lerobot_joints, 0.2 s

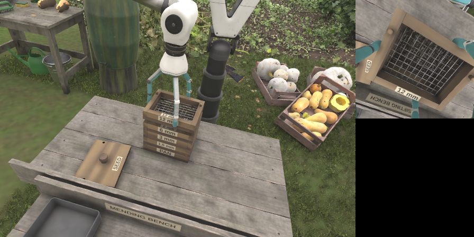R joints 97 58 -109 132 83 -79 -2, 444 -216 982, 0 -1 -100, 25 97 -1, 151, tips 0 -75 201, 74 44 200, -73 43 200. Torso joints 448. Camera 1041 -203 1460, -75 3 -66, -5 99 10
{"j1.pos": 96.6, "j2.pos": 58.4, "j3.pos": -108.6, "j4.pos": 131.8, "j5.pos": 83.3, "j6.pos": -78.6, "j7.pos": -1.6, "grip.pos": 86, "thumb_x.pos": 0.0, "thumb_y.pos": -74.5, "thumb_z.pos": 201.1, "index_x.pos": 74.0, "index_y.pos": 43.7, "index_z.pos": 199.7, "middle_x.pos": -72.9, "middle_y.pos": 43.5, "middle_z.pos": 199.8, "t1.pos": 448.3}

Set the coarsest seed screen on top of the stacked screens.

{"j1.pos": 95.2, "j2.pos": 58.2, "j3.pos": -109.0, "j4.pos": 131.5, "j5.pos": 81.6, "j6.pos": -77.8, "j7.pos": -1.5, "grip.pos": 78, "thumb_x.pos": 0.0, "thumb_y.pos": -65.5, "thumb_z.pos": 202.1, "index_x.pos": 41.0, "index_y.pos": 33.7, "index_z.pos": 203.7, "middle_x.pos": -40.9, "middle_y.pos": 35.4, "middle_z.pos": 202.8, "t1.pos": 453.1}
